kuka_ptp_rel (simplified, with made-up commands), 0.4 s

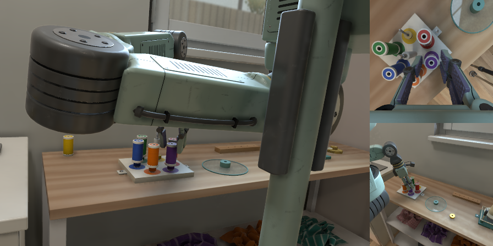R joints -99 92 73 142 75 81 0, 534 82 91, 22 -22 -95, -71 -71 0, 37. Torso joints 618. Base. Camera -125 406 280, 87 -47 -18, -46 -88 9

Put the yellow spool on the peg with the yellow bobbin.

PTP_REL {A1 2.38, A2 2.81, A3 -7.36, A4 -9.70, A5 -7.95, A6 5.29, A7 6.01}
